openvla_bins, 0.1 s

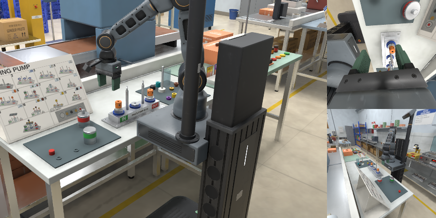R -226 -101 1410, -3 90 44, -82 -27 50, 64. Base. Camera 730, 4 -90 -43

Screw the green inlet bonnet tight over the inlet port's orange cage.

117 147 119 128 121 125 175 128 128 128
